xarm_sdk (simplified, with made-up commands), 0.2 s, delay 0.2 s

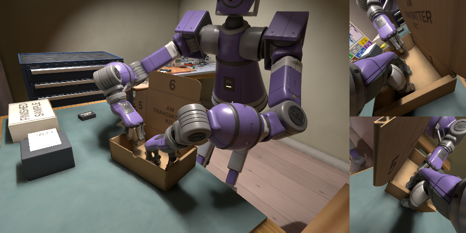R 504 -136 50, 0 -8 -100, 0 100 -8, 23, tips 16 27 124, 23 65 125, 7 65 124, -11 44 57. L 526 16 30, -8 -4 -100, -1 100 -4, 27, tips 15 -25 124, 24 -67 125, 6 -68 125, -10 -40 66. Base. Camera 917 335 419, -74 -53 -41, -60 80 5
right.set_servo_cartesian([504.4, -136.0, 50.2, -175.5, 0.1, 179.9])
right.set_gripper_position(206)
right.move_thumb(16.1, 26.7, 124.2)
right.move_index(22.7, 65.0, 124.7)
right.move_middle(7.2, 65.0, 124.1)
right.move_ring(-10.6, 44.0, 57.5)
left.set_servo_cartesian([525.8, 16.3, 30.2, -177.7, -4.4, -179.5])
left.set_gripper_position(243)
left.move_thumb(15.0, -24.9, 124.3)
left.move_index(23.9, -67.1, 125.3)
left.move_middle(6.2, -67.5, 125.4)
left.move_ring(-10.2, -40.2, 66.1)
base.move(0.0, 0.0, 0.0)

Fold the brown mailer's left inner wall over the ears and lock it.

right.set_servo_cartesian([500.1, -132.6, 55.2, -178.0, -0.1, 179.9])
right.set_gripper_position(256)
right.move_thumb(15.6, 24.0, 124.2)
right.move_index(23.6, 68.0, 125.5)
right.move_middle(7.2, 67.9, 124.9)
right.move_ring(-10.4, 40.0, 65.3)
left.set_servo_cartesian([524.9, 20.9, 19.6, -177.8, -4.8, -179.5])
left.set_gripper_position(381)
left.move_thumb(13.7, -9.9, 125.4)
left.move_index(23.9, -67.3, 125.3)
left.move_middle(6.3, -67.7, 125.1)
left.move_ring(-10.2, -40.2, 66.2)
base.move(-0.1, 0.2, 0.0)
